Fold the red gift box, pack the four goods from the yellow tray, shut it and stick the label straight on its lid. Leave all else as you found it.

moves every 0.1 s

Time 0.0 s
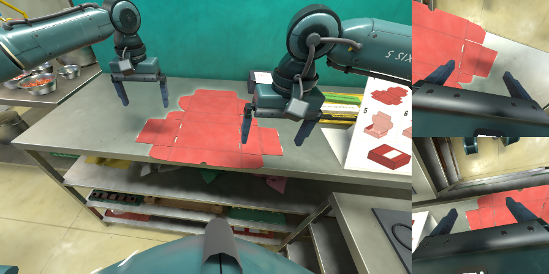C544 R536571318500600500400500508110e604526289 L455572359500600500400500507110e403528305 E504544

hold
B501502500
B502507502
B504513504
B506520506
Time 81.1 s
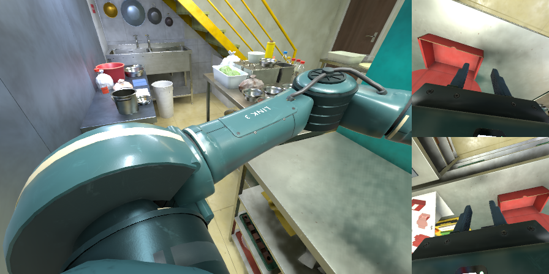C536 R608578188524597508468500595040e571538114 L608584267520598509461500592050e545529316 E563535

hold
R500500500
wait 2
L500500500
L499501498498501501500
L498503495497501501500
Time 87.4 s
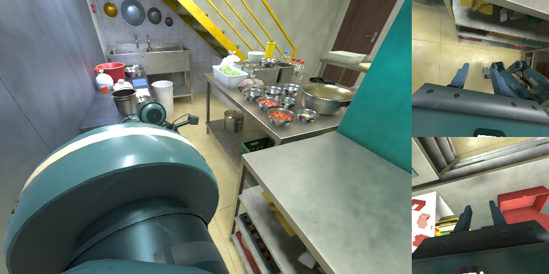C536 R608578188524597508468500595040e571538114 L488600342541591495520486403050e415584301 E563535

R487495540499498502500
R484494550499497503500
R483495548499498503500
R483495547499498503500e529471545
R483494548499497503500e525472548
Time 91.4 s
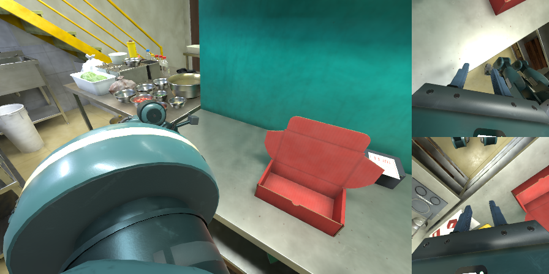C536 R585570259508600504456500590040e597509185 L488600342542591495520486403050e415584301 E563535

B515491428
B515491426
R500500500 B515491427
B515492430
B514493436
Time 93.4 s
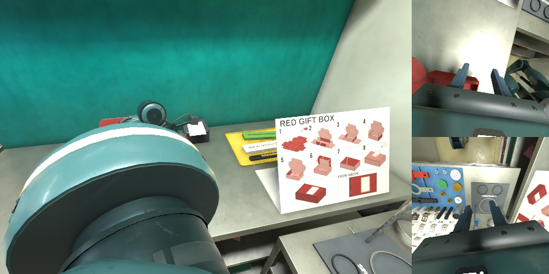C536 R585570260508600504456500590040e597509185 L488600342541591495520486403050e414584302 E563535

B512500448
B509500460
B506501475
B502501489
hold
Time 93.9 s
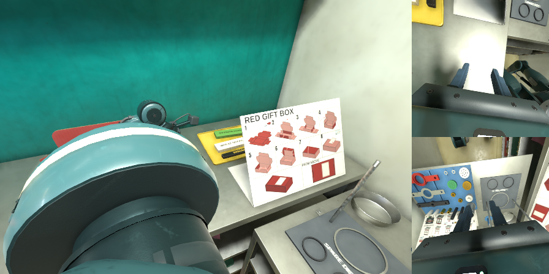C536 R585570260508600504456500590040e597509185 L488600342541591495520486403050e414584301 E563535

hold
hold
hold
hold
hold
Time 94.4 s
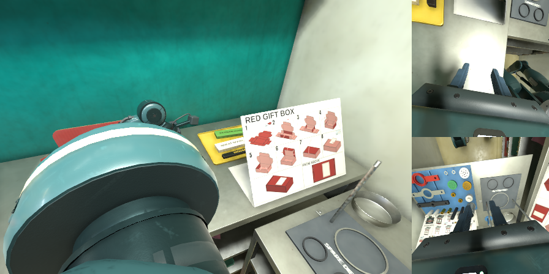C536 R585570259508600504456500590040e597509185 L488600342541591495520486403050e415584301 E563535

L513509515500499501488
L526518530499498502500
L533521538499497502500
L533521538499497502500
L533519537499497502500
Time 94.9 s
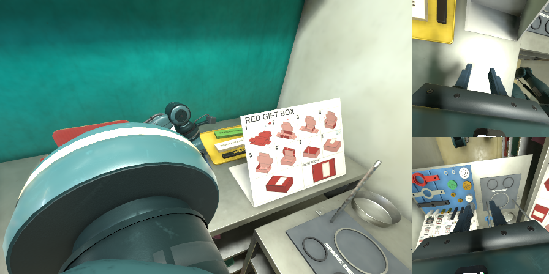C536 R585570260508600504456500590040e597509185 L502609358539592495524485404038e421582318 E563535

L534516538500497502500
L535512539500497501500e524482541
L536509539500497501500e527476542
L537505539500497501500e530471541
L536501537500498501500e531465538
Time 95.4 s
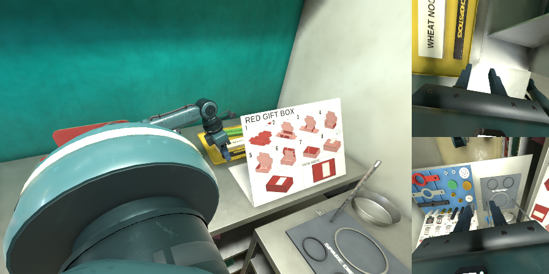C536 R585570259508600504456500590040e597509185 L521615378536593496529484406038e435571340 E563535

L527499530e525462530
L518499520500499500500e517467520
L514499515500498500500e515476514
L513499515e516490510
L512499515e516508505
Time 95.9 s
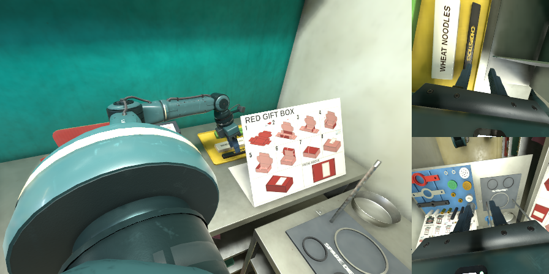C536 R585570260508600504456500590040e597509185 L530615388535594496531484406038e446557351 E563535

L515500517500499500500e523526503
L521500522e536537502
L526500525500499501500e547536502
L521500519500499501500e539523501
L510499509e519510500
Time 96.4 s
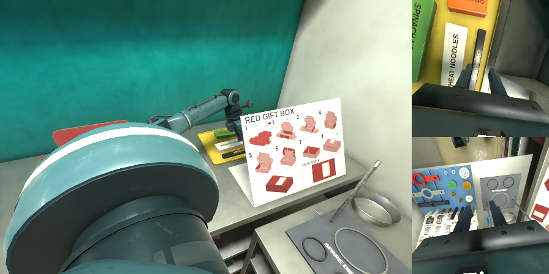C536 R585570259508600504456500590040e597509185 L540615398534594496533484407038e464572352 E563535

hold
hold
hold
L500502500
L499510502500499500500
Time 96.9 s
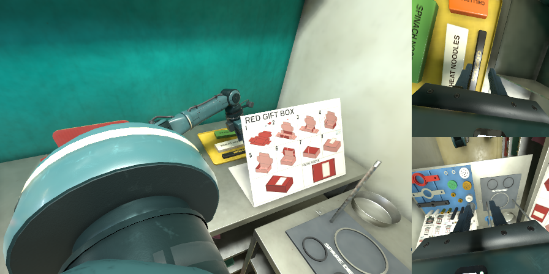C536 R585570260508600504456500590040e597509185 L540615398534594497533484407038e465573352 E563535

L497519503500498500500
L497522502
L499518501500499500500
L500516500
L500514500500500500489
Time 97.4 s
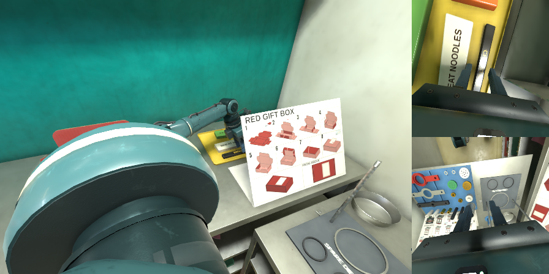C536 R585570260508600504456500590040e597509185 L540625399534594497535484408038e466576350 E563535

L500510499
L501504498
hold
hold
hold
L500500500500500500488
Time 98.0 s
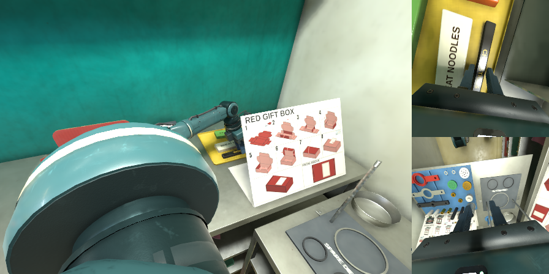C536 R585570259508600504456500590040e597509185 L540627399534594497535484408027e466577350 E563535

hold
L500501500
hold
hold
L500501500500500500493
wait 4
L500489500
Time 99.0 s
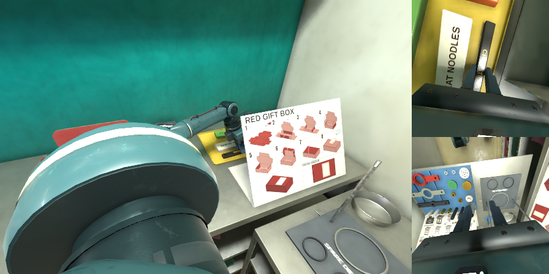C536 R585570260508600504456500590040e597509185 L540627399534594497535484408021e466577350 E563535

L501477502501500500500
L506468510505498499500
L511468519509496499500
L516477528514495498500
L519487534517494498500
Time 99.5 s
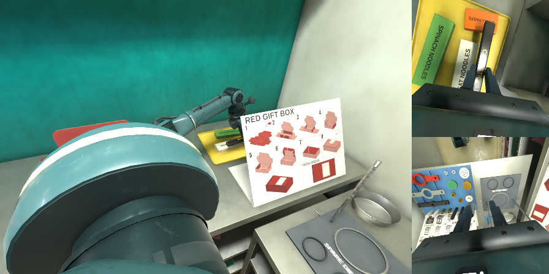C536 R585570260508600504456500590040e597509185 L545613408536592513540498408021e468573352 E563535

L520493534518493498500
L516493530518494497500
L501494511514497497500
L483493490509501497500e467510491
L469493473504504498500e456514485
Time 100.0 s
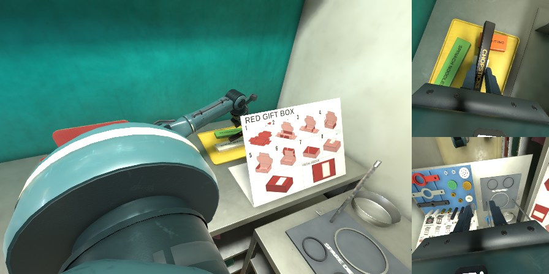C536 R585570259508600504456500590040e597509185 L545609413539584537545517412021e466575351 E563535

L464495464499505499500e454512482
L463495460497506499500e460517477
L463496459496507499500e471529470
L461497459496507500500e474529468
L461498460496506500500e473521469
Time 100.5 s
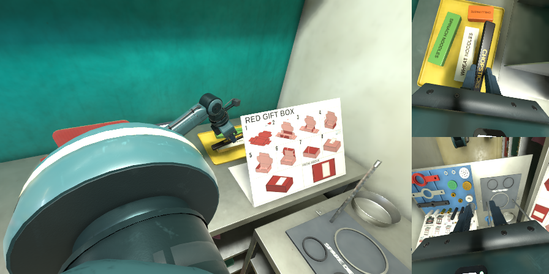C536 R585570259508600504456500590040e597509185 L525606392545585529535513407021e446587337 E563535

L462497459496506500500e473516468
L463497459496507500500e475514466
L463497459496507500500e477512465
L462497459495507499500e478511463
L462497459495507499500e475505462
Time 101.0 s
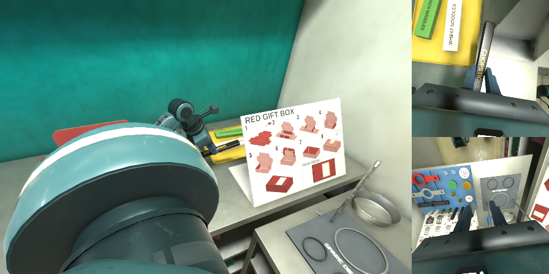C536 R585570259508600504456500590040e597509185 L505604371548586518524507403021e433594319 E563535

L463497459496507500500e476502462
L463496458496507500500e480503459
L462496458496507499500e484504457
L461497459496507499500e479495454
L460498462497505500500e476487452
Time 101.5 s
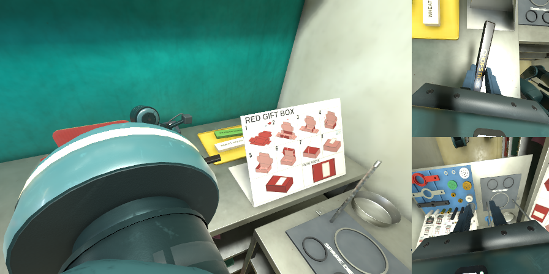C536 R585570259508600504456500590040e597509185 L485602350550586508513501401021e421595297 E563535

L456500470501502502500e483488450
L451502478504499505500
L448504486507496507500
L445506491509494508500
L444507494511493509500e512503453
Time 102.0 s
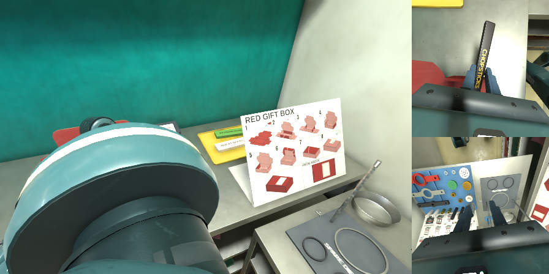C536 R585570260508600504456500590040e597509185 L458603342540589521518515403021e416590270 E563535

L445507495511492509500e516504458
L446507495511492509500
L446507495511492509500
L446506496511492509500
L449506496510492508500
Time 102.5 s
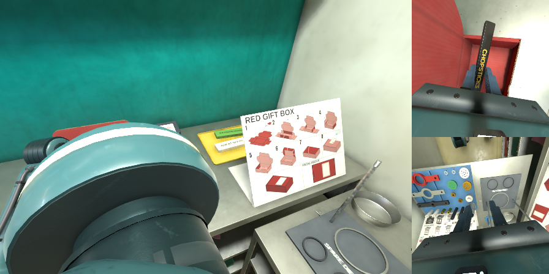C536 R585570260508600504456500590040e597509185 L429606340521587544527538411021e424590250 E563535

L467504497506495506500
hold
hold
hold
hold
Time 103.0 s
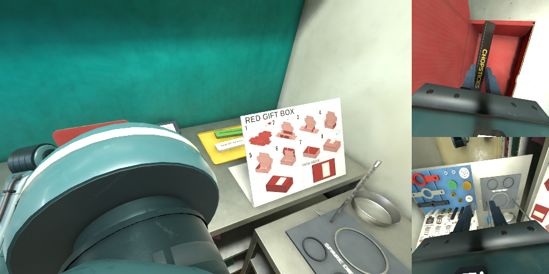C536 R585570259508600504456500590040e597509185 L424607339517587547528542414021e427590246 E563535

L499512507e500501501
L498525514501499499500e502506506
L497529516
L497527514500499500500
L498524510
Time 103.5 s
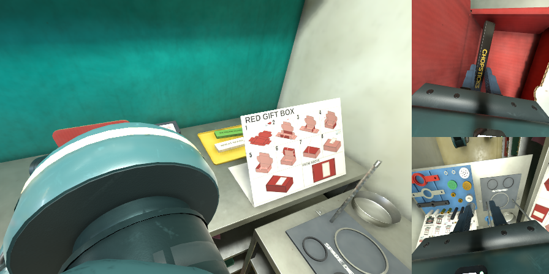C536 R585570259508600504456500590040e597509185 L423619346517586548529542414021e428594249 E563535

L498523508
L498518505
L499513503e500499499
L500508501e498496497
hold
